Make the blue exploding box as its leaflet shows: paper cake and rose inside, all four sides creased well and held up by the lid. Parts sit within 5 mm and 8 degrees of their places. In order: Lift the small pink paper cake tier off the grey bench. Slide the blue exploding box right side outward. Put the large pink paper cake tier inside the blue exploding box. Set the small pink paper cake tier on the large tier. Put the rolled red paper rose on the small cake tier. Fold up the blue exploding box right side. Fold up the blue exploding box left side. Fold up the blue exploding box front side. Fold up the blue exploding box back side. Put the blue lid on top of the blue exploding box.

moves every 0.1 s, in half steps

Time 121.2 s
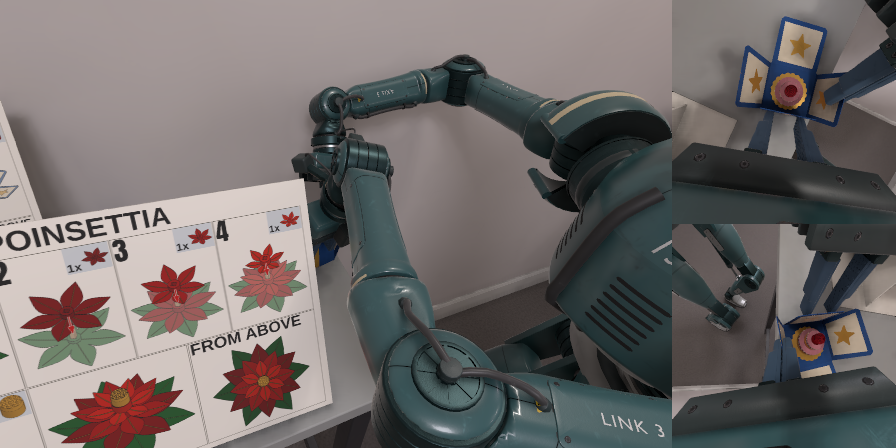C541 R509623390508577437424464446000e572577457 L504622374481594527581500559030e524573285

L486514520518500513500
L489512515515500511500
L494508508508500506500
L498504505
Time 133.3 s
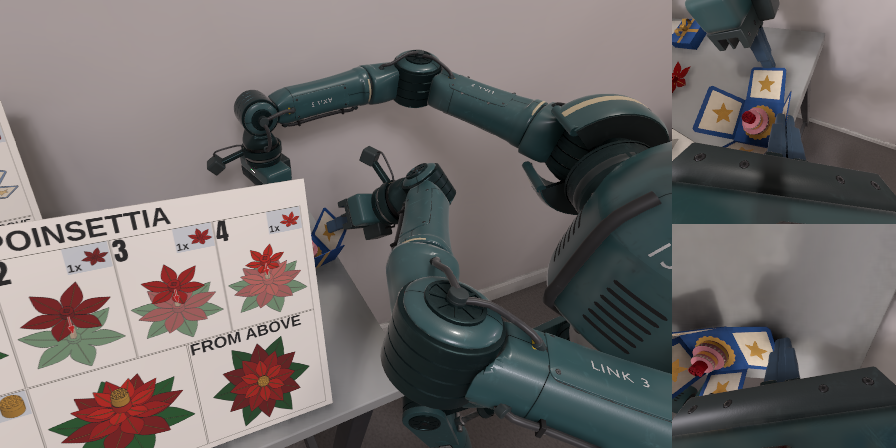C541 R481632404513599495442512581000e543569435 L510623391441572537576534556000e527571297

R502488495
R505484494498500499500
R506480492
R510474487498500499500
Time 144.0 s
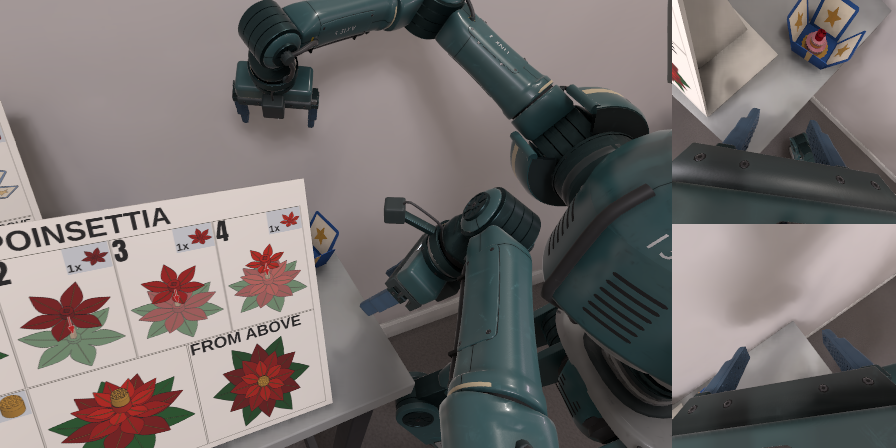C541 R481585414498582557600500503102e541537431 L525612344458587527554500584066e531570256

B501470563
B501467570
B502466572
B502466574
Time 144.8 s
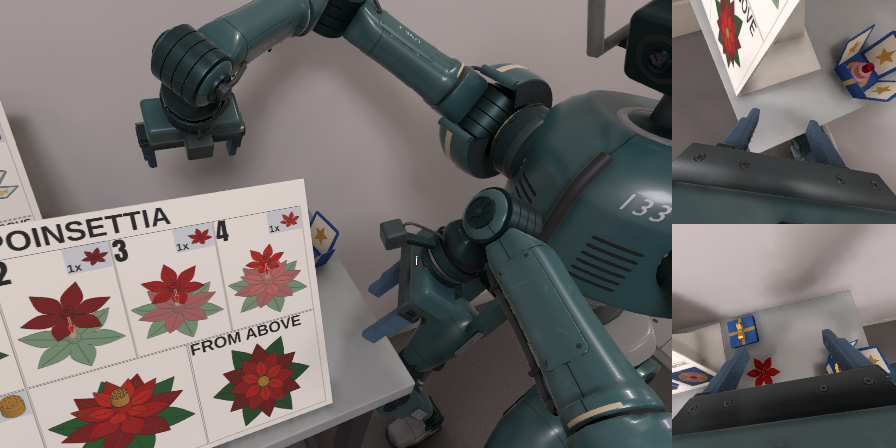C541 R453585380476582551590500543102e501537420 L521612335451587507515500599066e562570256

B500480544
B500485532
B500492518
hold
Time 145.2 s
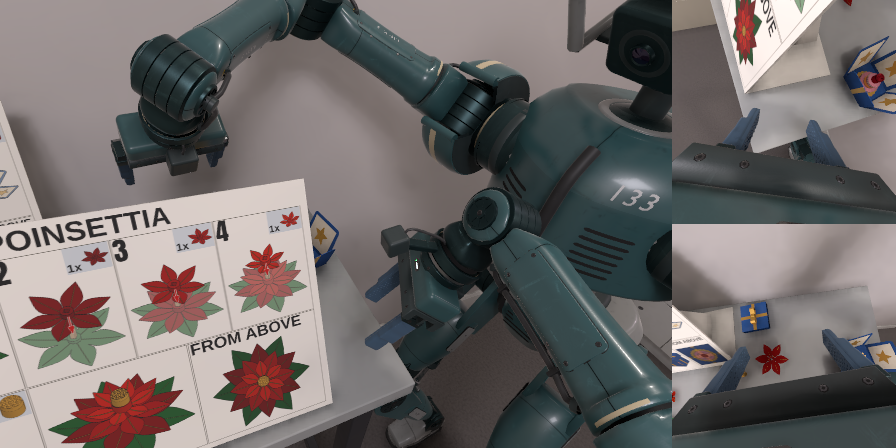C541 R449585371471582549586500551102e493537414 L521612332450587503507500600066e570570258

hold
hold
hold
hold
hold
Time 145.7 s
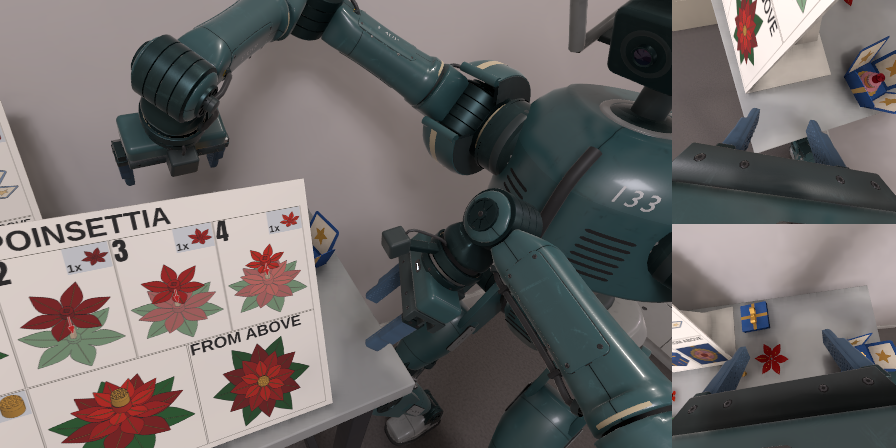C541 R450585371471582549586500550102e493537414 L521612332450587503507500600066e570570258

R491508505
R482520511
R467538520
R454552528
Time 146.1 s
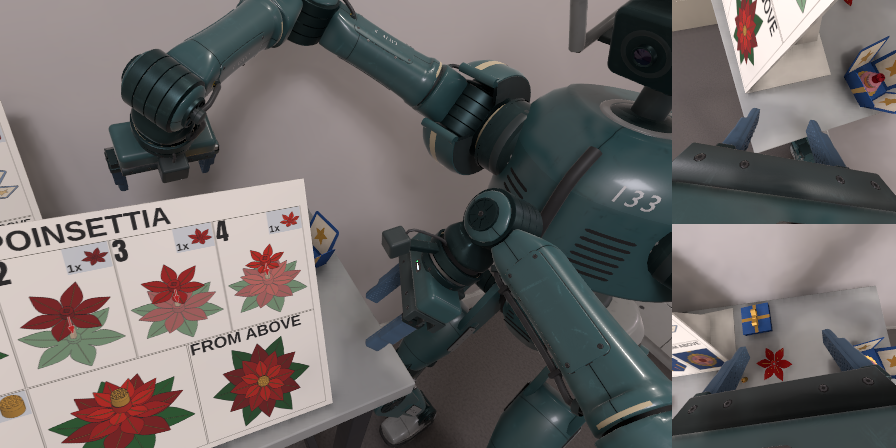C541 R444591374471582549586500550102e492539415 L521612332450587503507500600066e570570258

R443564533500502500500
R439568534
R439568534
R440568536
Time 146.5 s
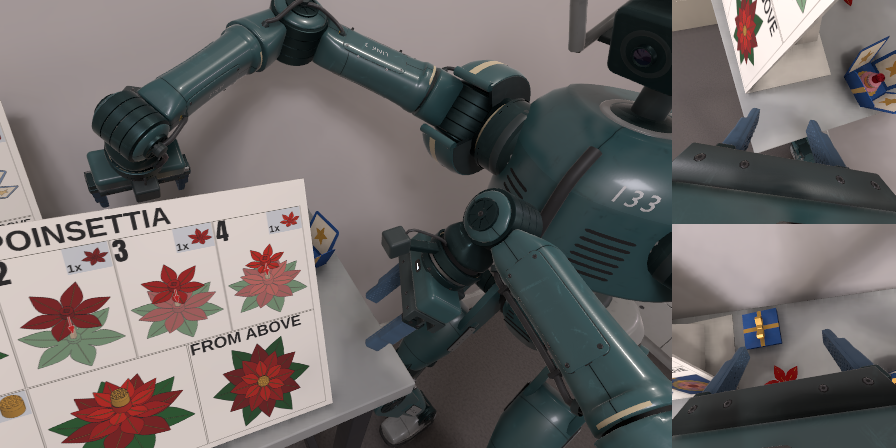C541 R431606382472582550587500549102e488547416 L521612332450587503507500600066e570570258

R439564532
R440560525
R447550515501500503500e488544479
R455540508
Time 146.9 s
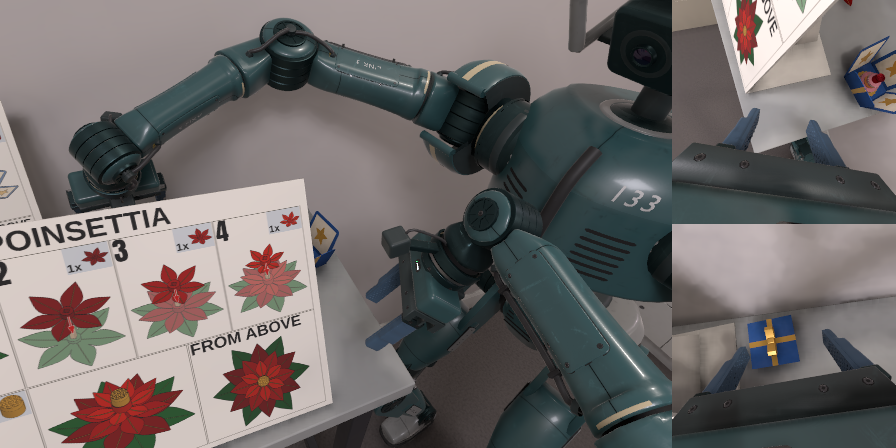C541 R419618387472582550587500549102e486556412 L521612332450587503507500600066e570570258

R466526502
R481514498500500500500
R493506497
R496502498
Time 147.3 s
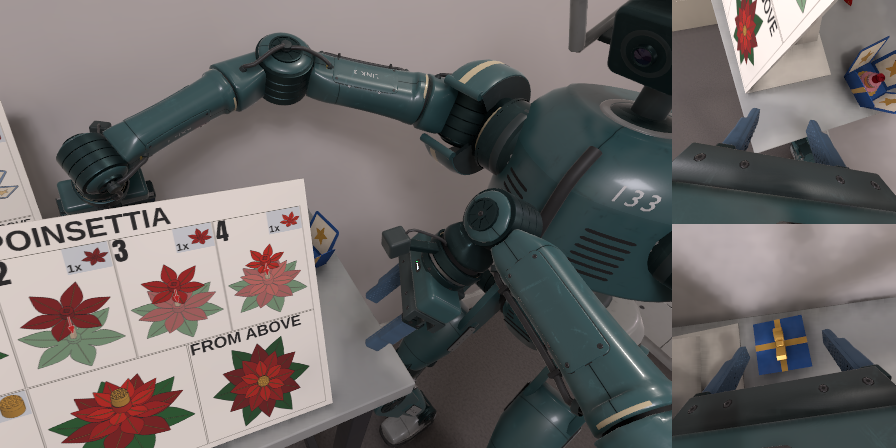C541 R415621386472582550587500549102e485560408 L521612332450587503507500600066e570570258

hold
hold
R497506501500500500497
R491514505500502500496
R486524507
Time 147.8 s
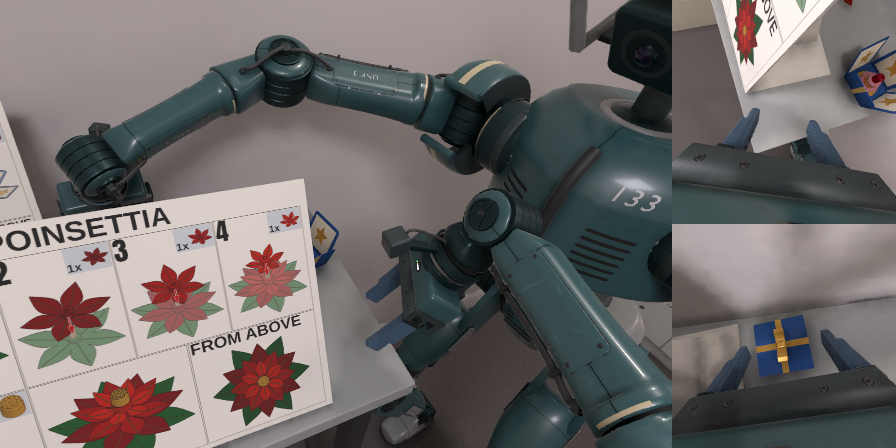C541 R414622387473582550588500548098e485562407 L521612332450587503507500600066e570570258

R482532505500502500500
R488534503
R495532502
R497526501
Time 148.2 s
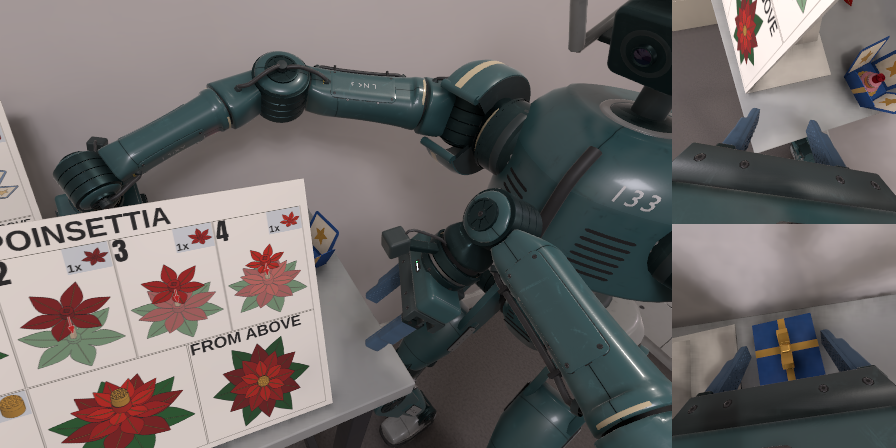C541 R411629388473582551588500547098e484566404 L521612332450587503507500600066e570570258

R498518499499500502497
hold
R502502501500500500500
hold
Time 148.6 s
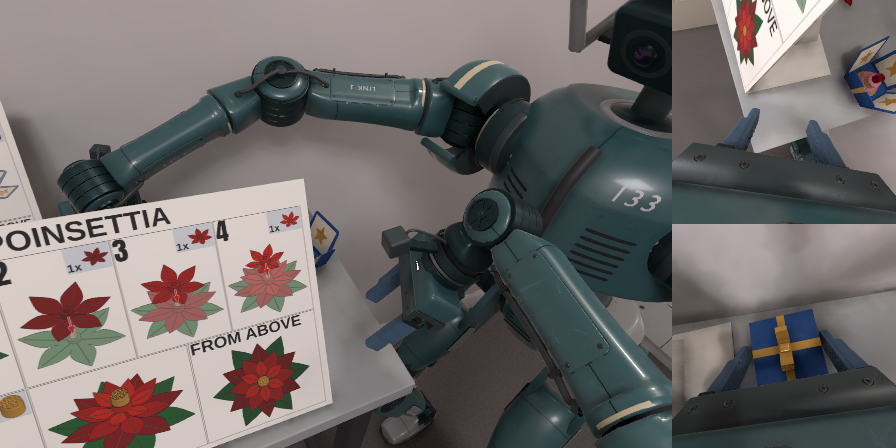C541 R411632388473582550588500547095e484568404 L521612332450587503507500600066e570570258

R500500500500500500497
R500500500500500500496
R500500500500500500497
hold
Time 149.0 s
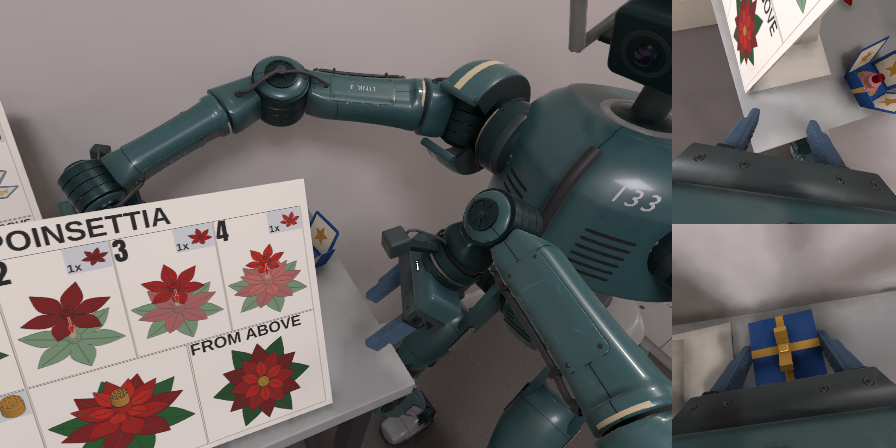C541 R411632388473582550588500547089e484568404 L521612332450587503507500600066e570570258

R500500500500500500497
hold
R500500500500500500497
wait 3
R502494501
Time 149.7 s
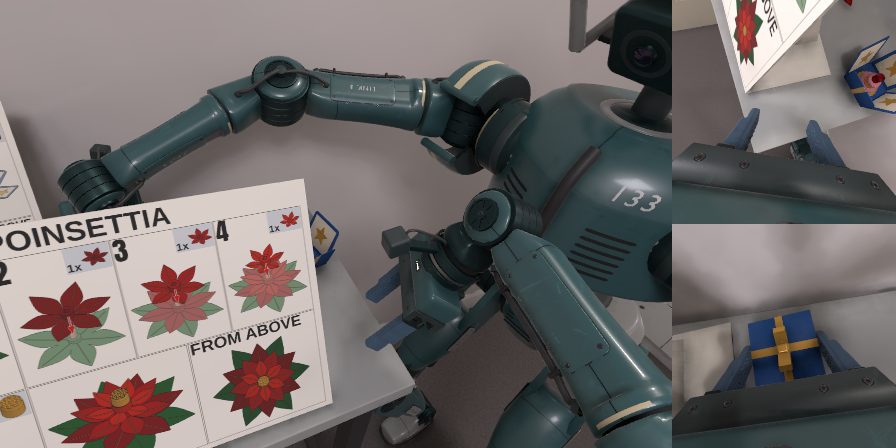C541 R411632388473582550588500547085e484568404 L521612332450587503507500600066e570570258

R504486502
R510474502
R517466501
R529458500
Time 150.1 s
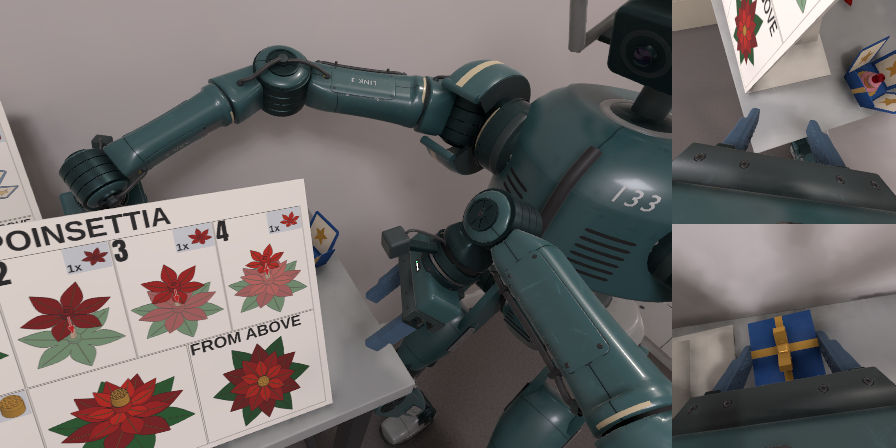C541 R413627388473582550588500547085e484564407 L521612332450587503507500600066e570570258

R539452496
R547446488
R550442481
R551436470501498498500
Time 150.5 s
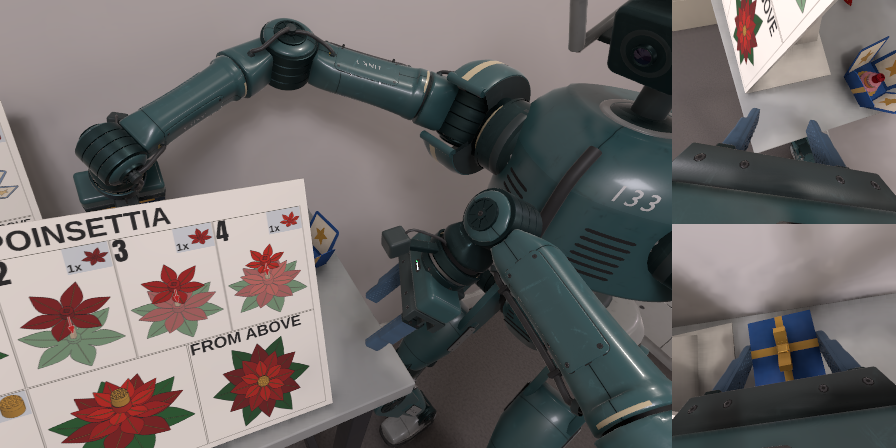C541 R423615386472582550588501548085e486556415 L521612332450587503507500600066e570570258

R549430461
R542430456500496500500
R539434454
R533440460500498500500e509466480
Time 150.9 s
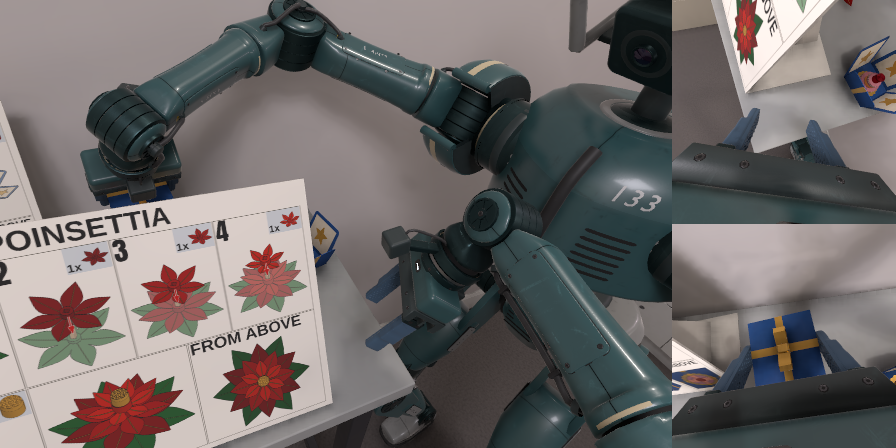C541 R433600377471582550587501550085e488548414 L521612332450587503507500600066e570570258

R529448465501498498500e511468481
R522462475501498498500
R514478484
R505490494
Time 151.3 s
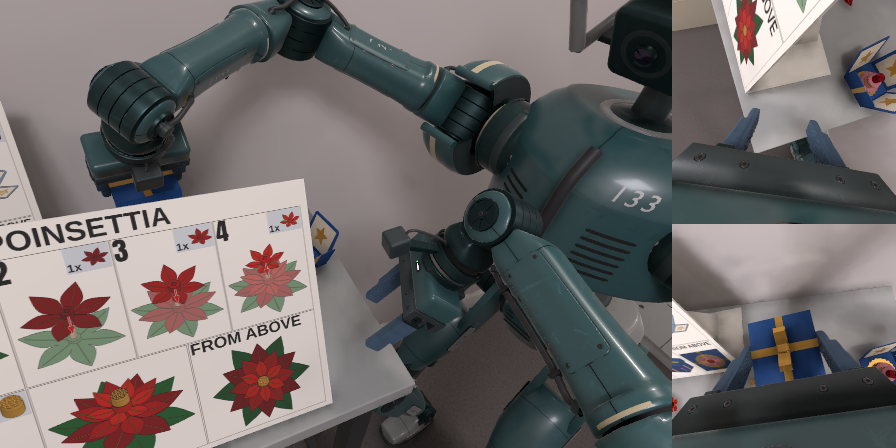C541 R438591371470582549586500551085e489543410 L521612332450587503507500600066e570570258

hold
hold
hold
B499502497
B496506490
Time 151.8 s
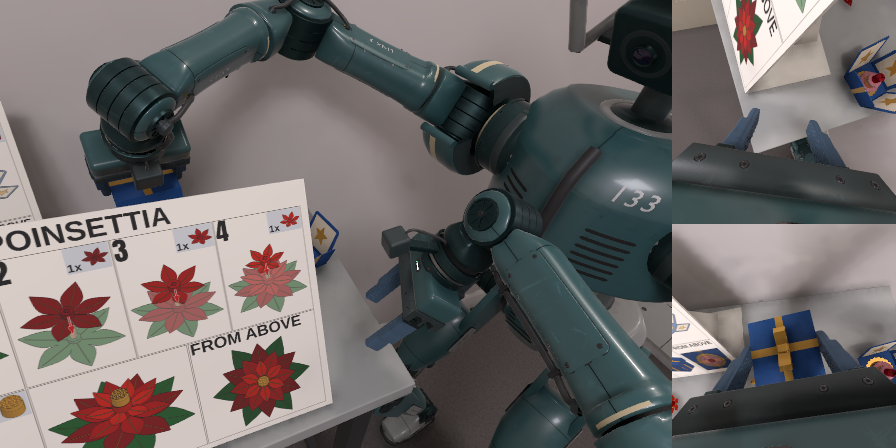C541 R438591371471582550586500551085e490543410 L521612332450587503507500600066e570570258

B491512480
B487518469
B483523459
B480528451
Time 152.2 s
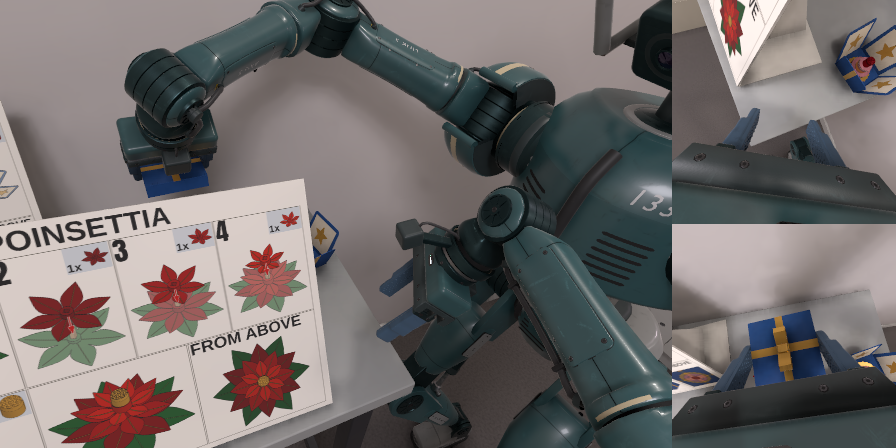C541 R448591383475582552590500543085e503543417 L527612336451587508516500599066e569570258

B478532446
B476535442
B475536438
B475536438
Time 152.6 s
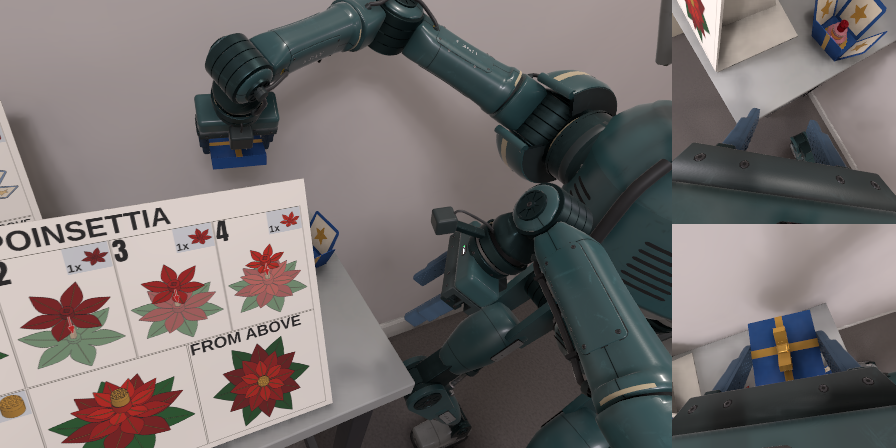C541 R470591403485582555596500527085e530543427 L540612343453587516533500594066e567570259

B476535440
B478533443
B480530448
B482525456
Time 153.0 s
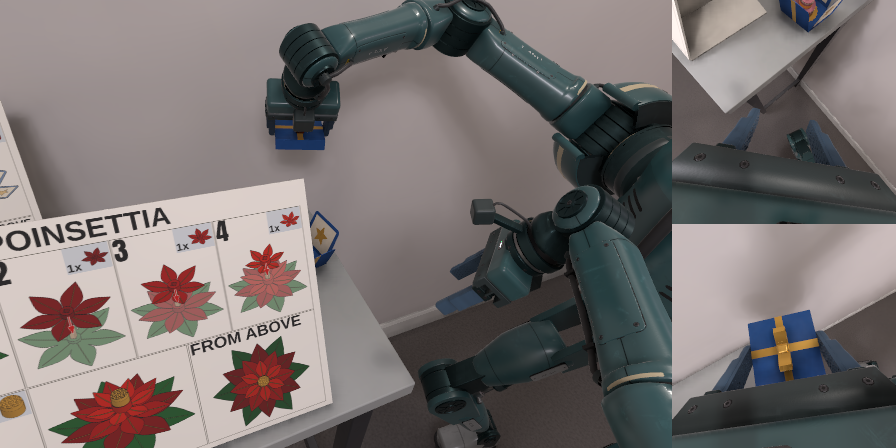C541 R494591419495582557600500510085e557543432 L553612348456587524549500587066e565570260

B485520465
R500500500 B489515474
B494509485
hold
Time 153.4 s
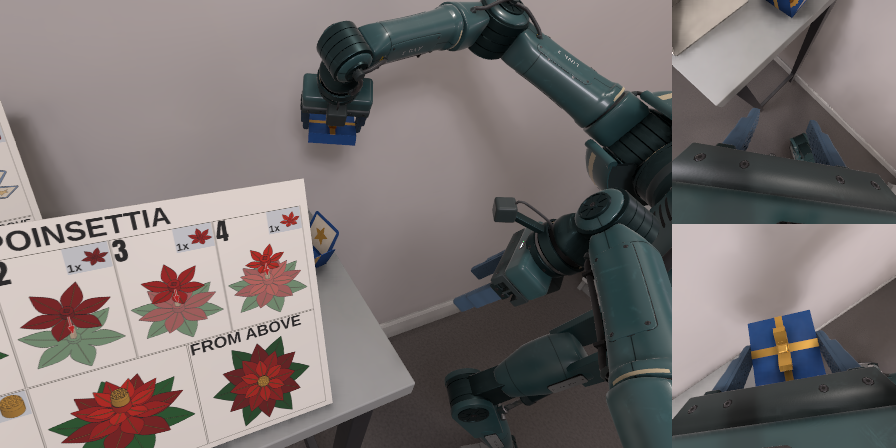C541 R507591424499582558600500501085e571543433 L559612349459587528556500583066e564570260

hold
hold
hold
hold
hold
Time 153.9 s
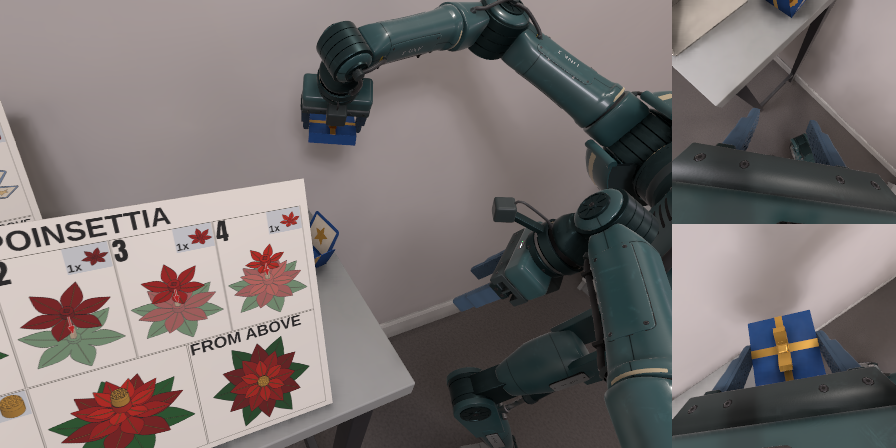C541 R507591424499582558600500501085e571543433 L559612349459587528556500583066e564570260

R498502499500496500500
R497502497498490499500
R496504494496480498500
R493508490495472498500
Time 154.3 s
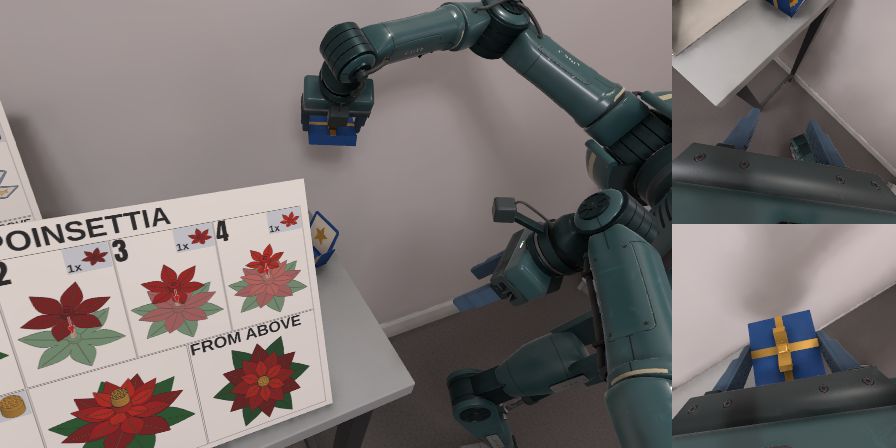C541 R506591424495583556600499509085e572543434 L559612349459587528556500583066e564570260

R493510490494466499500
R492510490492464499500
R492510488493464497500
R492510488493464497500 L497500501
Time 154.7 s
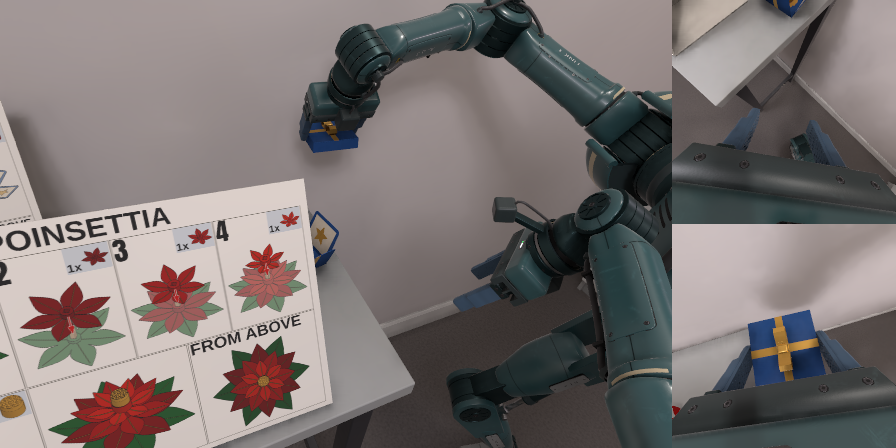C541 R505594421483585549594499535085e575544439 L559612349459587528556500583066e564570260

R492510488492462499500 L490500507501498503500
R492510488492462499500 L478498514503494508500
R493510486495464498500 L459496527506488516500
R493510486495464498500 L440496536508484521500
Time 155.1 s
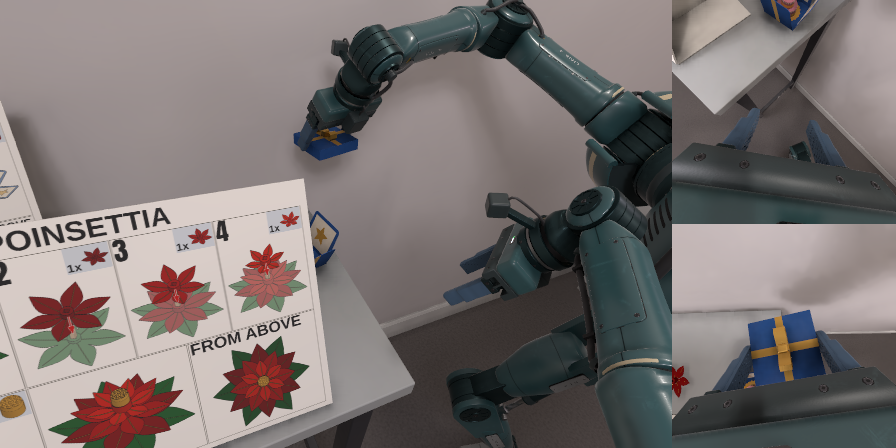C541 R503596418471588538580500560085e578546444 L554612352452583528552502585066e563570263

R493510486492464499500 L428496542511480525500
R493510486492462499500 L424494547512478527500
R495510487493464497500 L423494548511478529500
R495508487493464497500e513506515 L421492548511478529500
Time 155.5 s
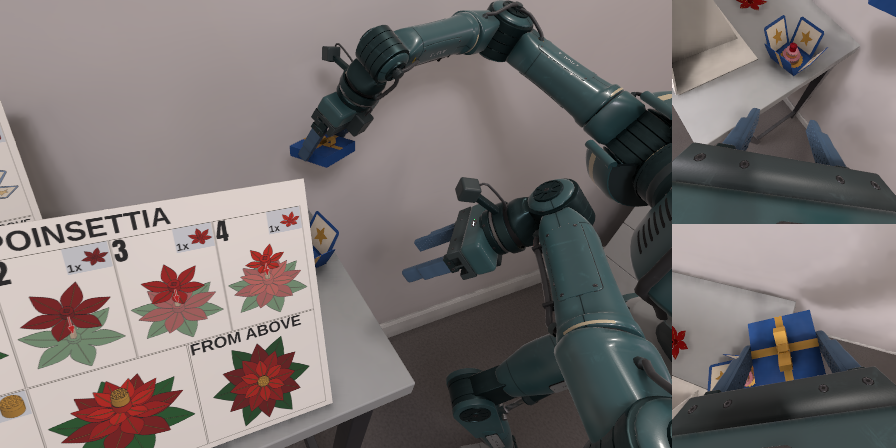C541 R502598416464590524560502580085e581549448 L538611362433570524537504593066e562572274

R496508485494464499500e513506515 L422492546512478527500
R496508485494464499500e511510514 L425492545512480527500
R496510485493464497500 L430498543510482526500
R495510487493464497500 L439508538508484521500e506496555
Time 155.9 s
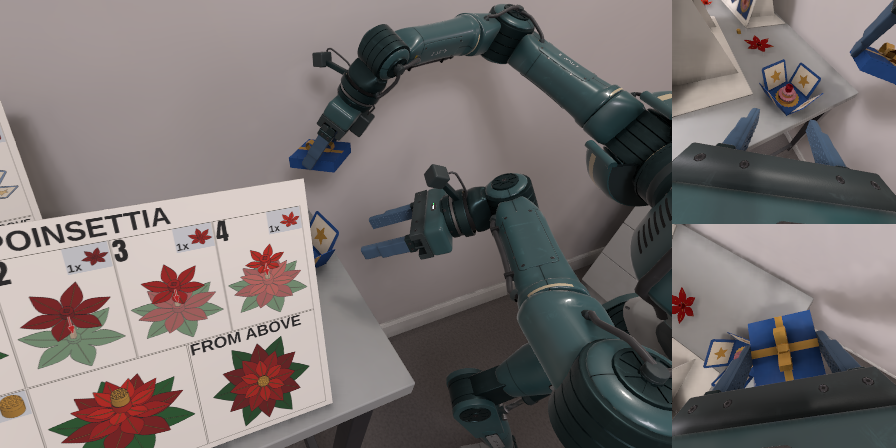C541 R501600412461592509536506593085e583551451 L521609371417553517521502598066e562574287

R495510487492462499500 L454520528507490514500e506488545
R498508486492462499500 L469526519505496509500e505498528
R498508486495464498500 L482526511e503510517
R498510486495464498500 L490520507
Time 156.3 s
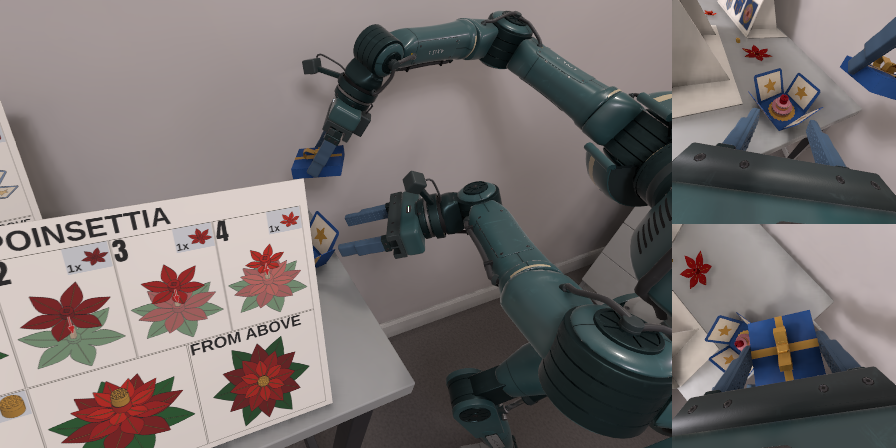C541 R500602409462592493508511599085e584554453 L513614376413547514516500599066e563574294

R498508486494464499500 L497510503500500500500
R500510487493464497500
R500508487493464497500
R498508486494462499500
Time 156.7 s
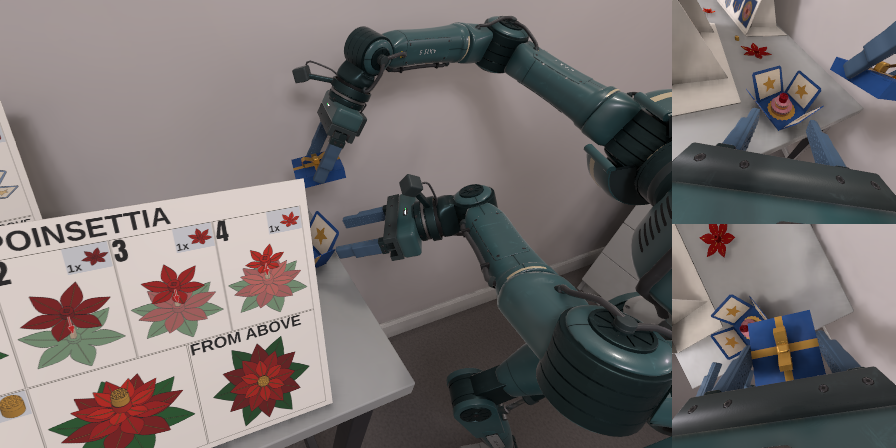C541 R500603406468592479481516597085e584557453 L513616377413547514516500599066e563575295

R500508487494462499500
R500508487493464497500
R500508487495466498500
R501508489495470498500
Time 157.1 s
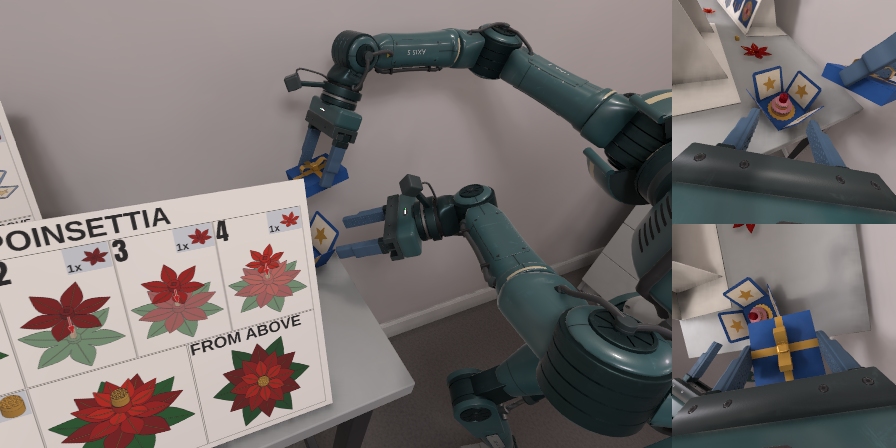C541 R499605403477591466455521587085e581559451 L513616377413547514516500599066e563575295

R501506492496478498500
R500504496498486499500
R499500497498492499500
hold
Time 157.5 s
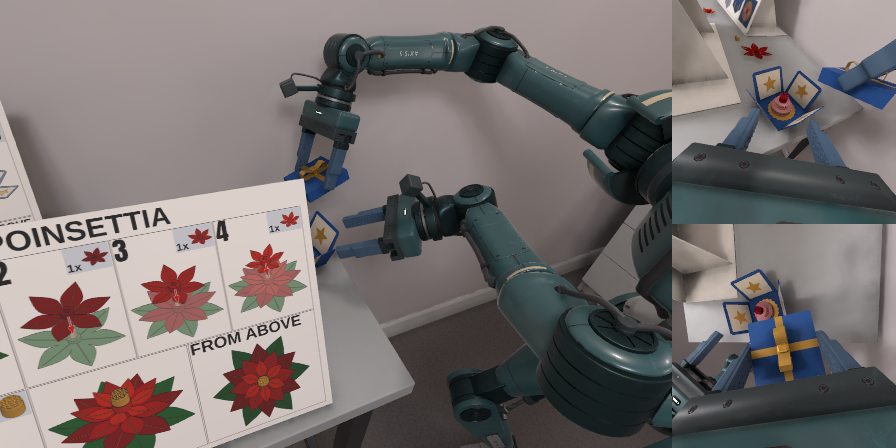C541 R499606402482591462445523581085e579561450 L513616376413547514516500599066e563575295

R500500500500500500500
hold
R499500497
R488500483
R475502469
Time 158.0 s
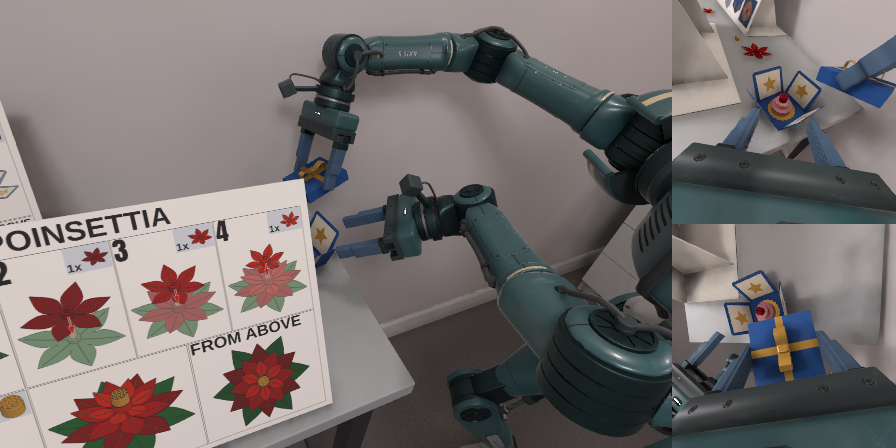C541 R498606400482590461445523580085e578560449 L513616377413547514516500599066e563575295

R465502456501500498500
R460502449499500497500
R456500443499500497500
R456502443501500498500 L500500500500500500503
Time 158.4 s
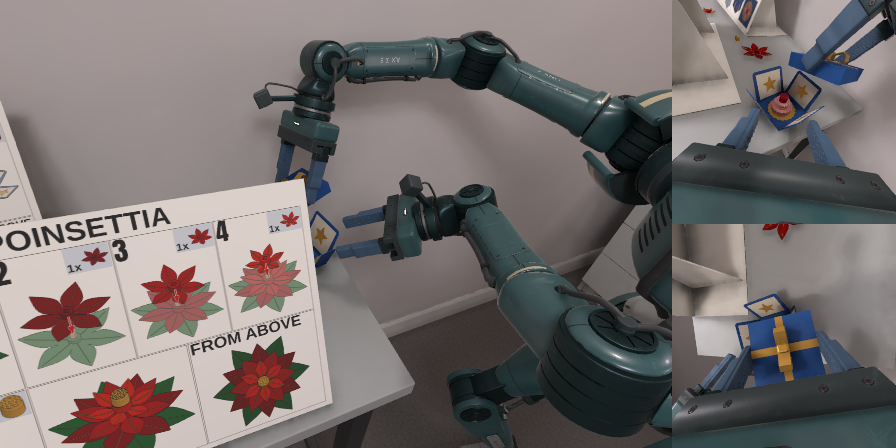C541 R490606389484591461445525580085e569560438 L513616377413547514516500599066e563575295

R460506449501500498500 L499506502
R465508460 L497514503
R474512475500500500500 L496522505
R484516486 L494526504
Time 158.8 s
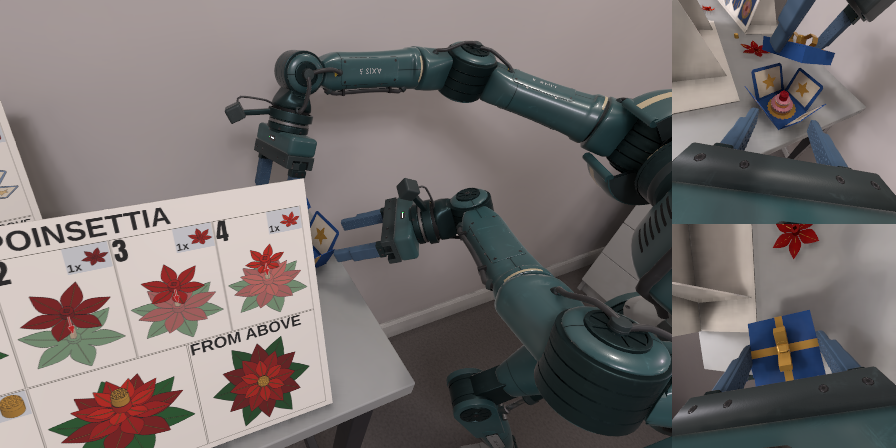C541 R483608380485591461446525580085e562562426 L512618377413547514516500599069e563576296

R492520494 L495524502
R496520498 L495518502
R498520499 L495514502
R502520501 L495514502500500500497
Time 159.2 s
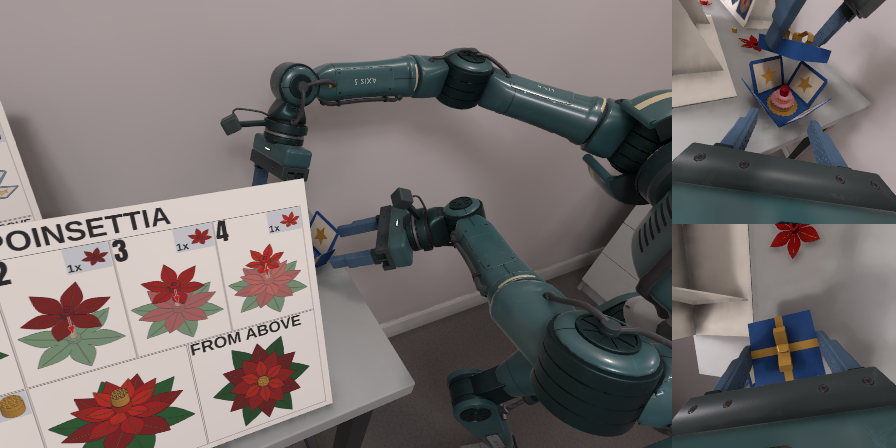C541 R482613379485591461446525580085e561564425 L511623377413547514516500599069e564579296

R507514499 L493510501
R514506498 L493504501500500500497
R516500499499500502500 L493500501
R516498499 L493498501500500500497
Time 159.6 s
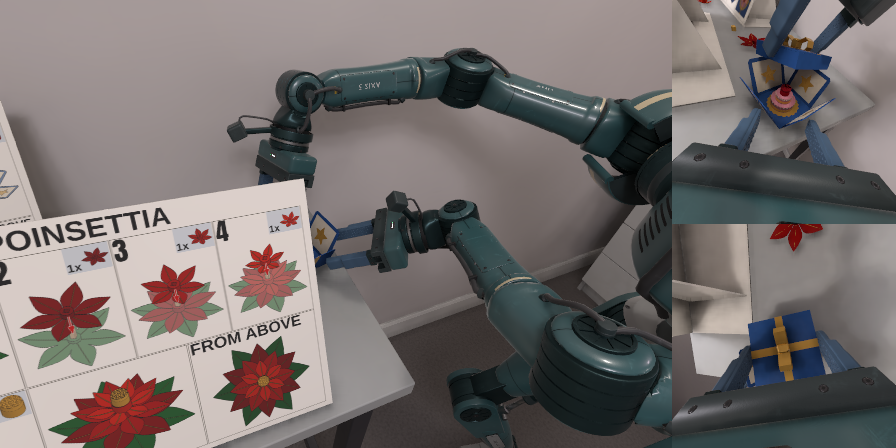C541 R484615379485591461445525580085e562564428 L509624378413547514516500599063e564580297

R516498499500500504500 L493496501
R517496497502500505500 L493496501500500500497
R519496498500500504500e513484519 L493496501
R519498498500500504500e513486519 L493498501500500500497
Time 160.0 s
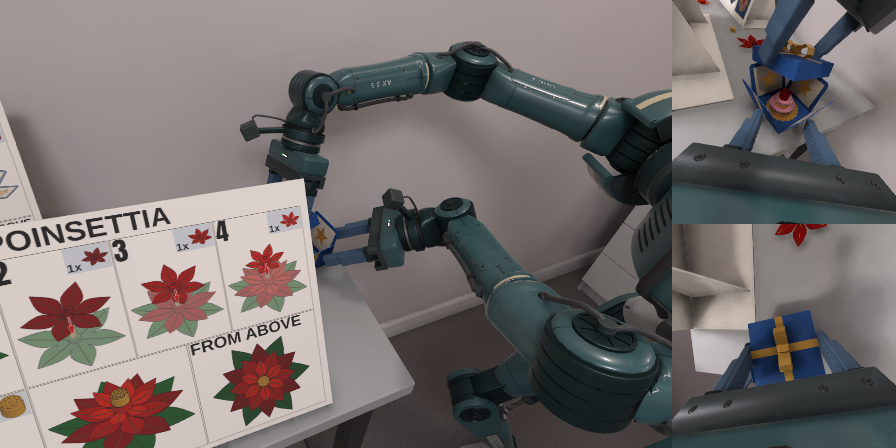C541 R488614379481590462445523580085e565562433 L508623378413547514516500599057e564580297

R519498498500500504500e514496522 L492498499
R517496497500498504500 L493498501500500500497
R516500499500500504500 L494500499
R514500498500500504500 L496500500500500500497
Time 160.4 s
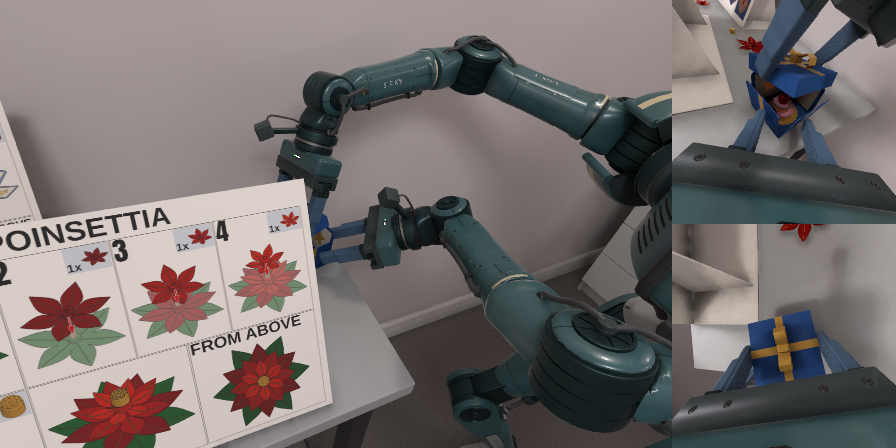C541 R491614378478590462444520580085e568561437 L506623378413547514516500599051e564579297

R510500498500500504500 L496500500
R507500499502500505500 L497500501500500500497
R505502498502500510500
R505502498501500516500 L500500500500500500497
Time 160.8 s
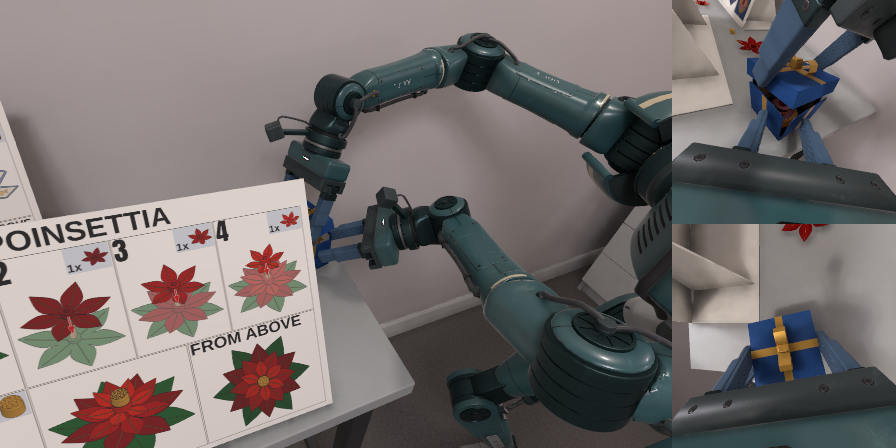C541 R493614378473589463443516580085e570561440 L506623378413547514516500599045e564580298

R504504500502500519500
R502506501504500520500 L500500500500500500497
R503506499502500519500
R503506499501498516500 L500500500500500500497
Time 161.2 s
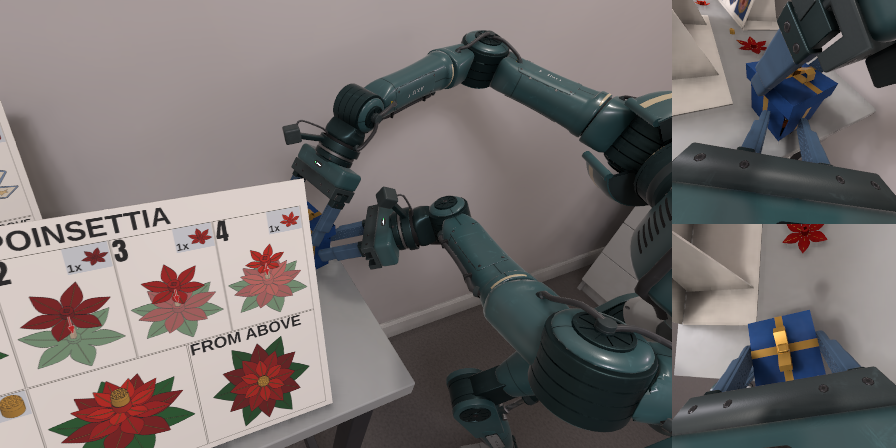C541 R494615378460585465441506581085e574561444 L506623378413547514516500599039e564580298

R503506499502498514500 L500502500
R503506499502500510500 L503502499500500500497
R501506498 L507502499
R498508499499500502500 L512502499500500500497
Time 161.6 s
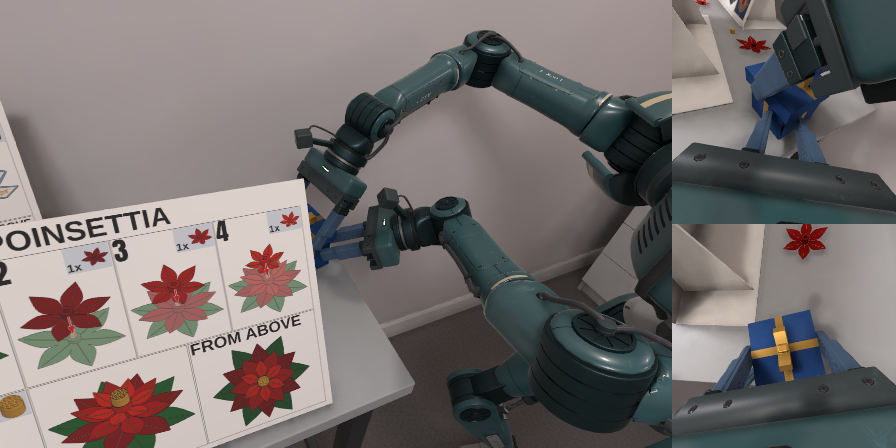C541 R494616378454582466441500581085e575561446 L507623378413547514516500599033e564580297

R497510501 L520498496
R497510503 L529492494500500500497
R497508501 L531488494
R498508499 L530490496
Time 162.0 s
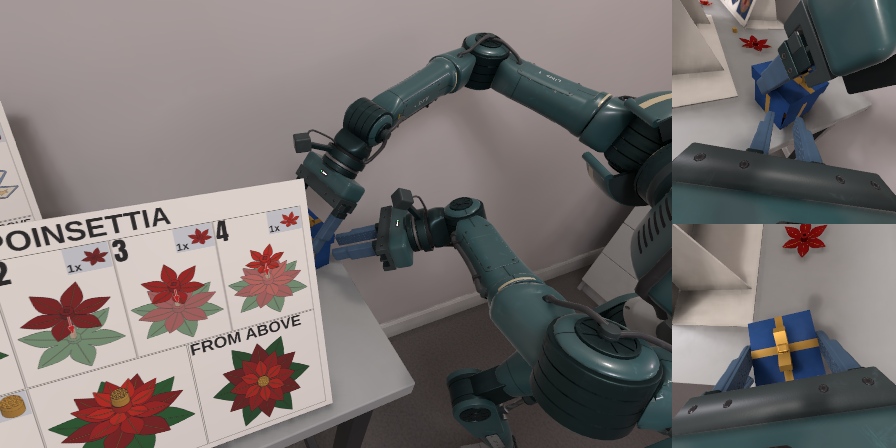C541 R493618378454582466441500581085e575562446 L512622377413547514516500599027e564579296

R500508500 L528492497
R500508500 L521494497e499490502
L512496497
hold
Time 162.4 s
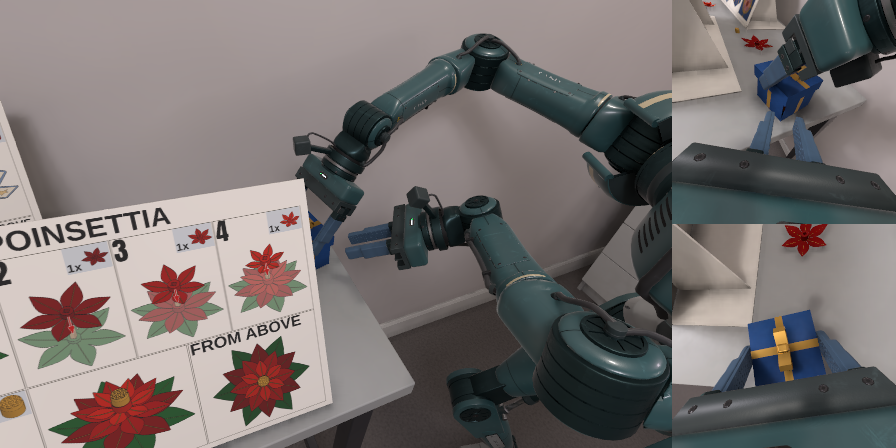C541 R493619378454582465441500581085e575563446 L517620376413547514516500599027e563577295

hold
hold
hold
R500504500503500499517
hold
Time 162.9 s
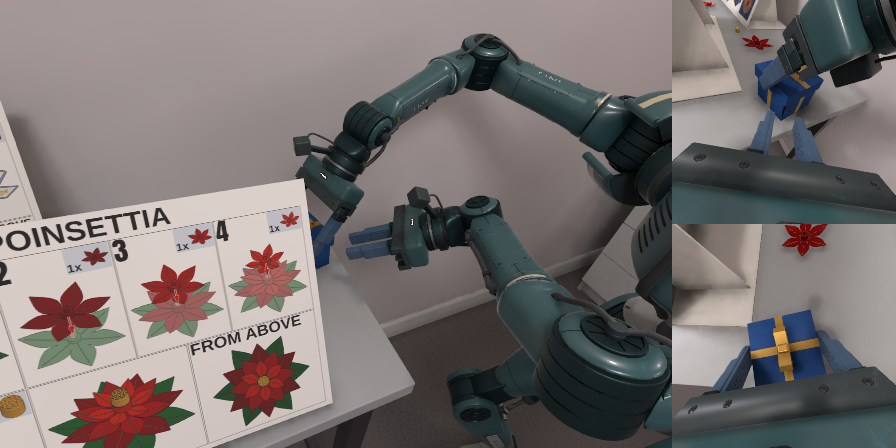C541 R493620378454582466441500581092e575563446 L517621376413547514516500599027e563577295

hold
hold
R502496501
R503488503 L507492499
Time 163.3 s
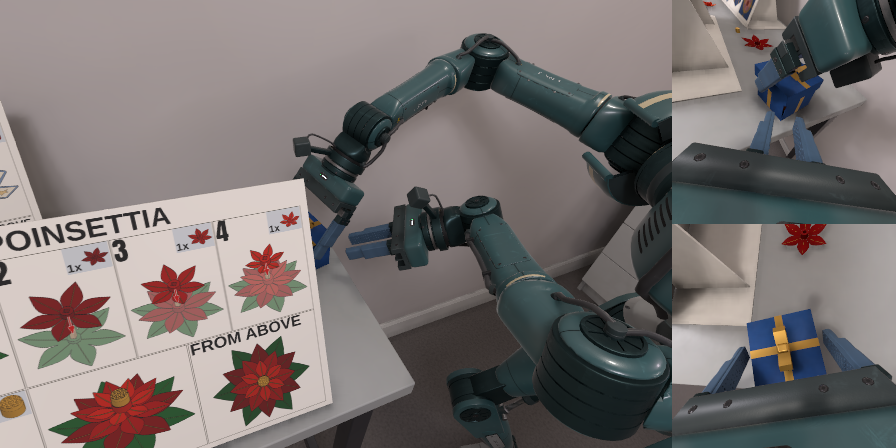C541 R494619378454582466441500581103e575563446 L517620376413547514516500599027e563577295

R508476506 L514482498
R515456511 L526470496
R521438516 L536458494
R523436517e525474518 L543450493
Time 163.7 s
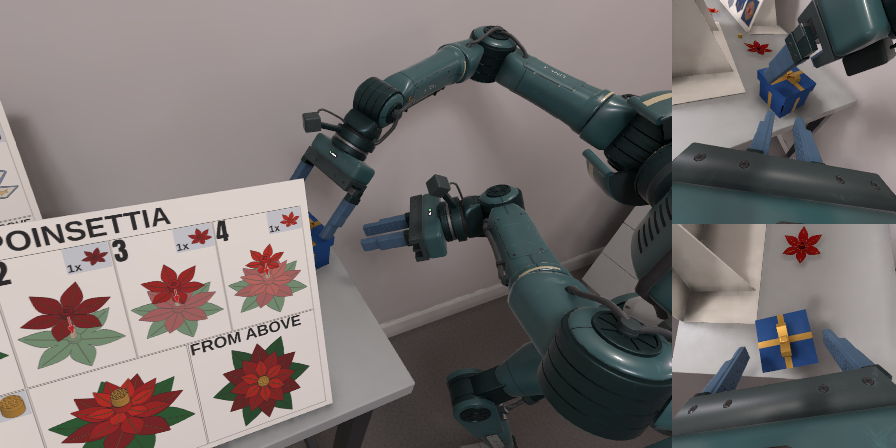C541 R497609381453582466441500581103e578560449 L524613375413547514516500599027e563574294

R519442515 L543450493500498500500
R515454511 L531462494
R510468507 L519478498
R505486504 L509490500
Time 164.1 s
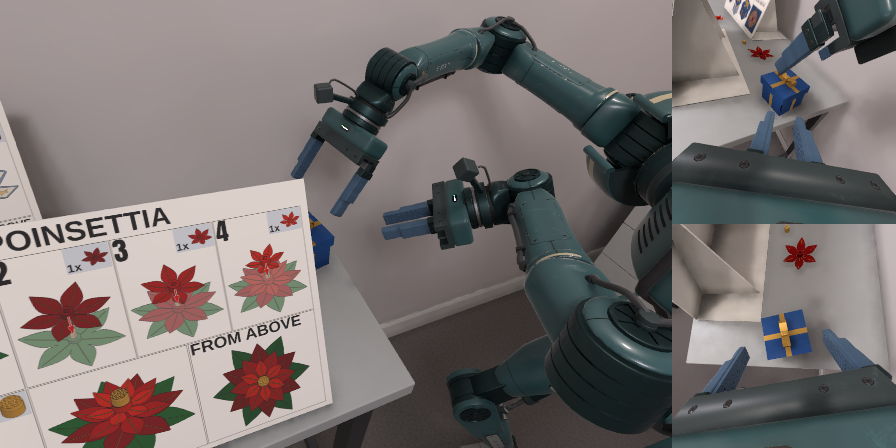C541 R500600383454582466441500580103e582556451 L530606374413547514515500599027e563570293

R502496501 L503496499
hold
hold
hold
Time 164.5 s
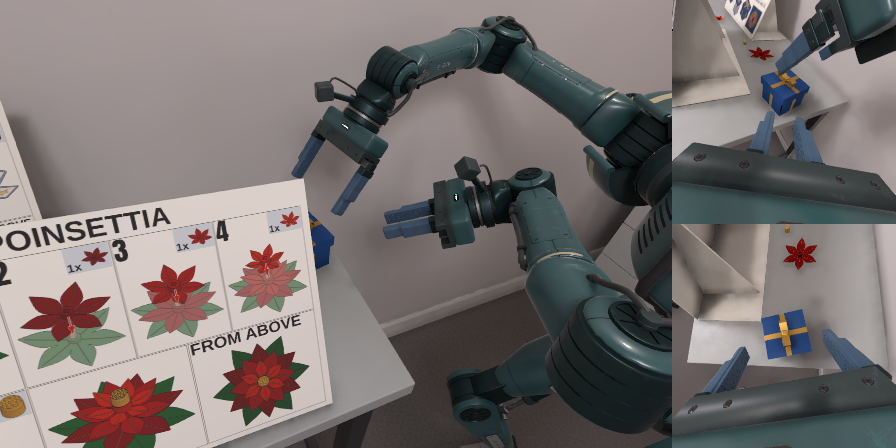C541 R500600383454582466441500580103e582556451 L530606374413547514515500599027e563570293

hold
hold
hold
hold
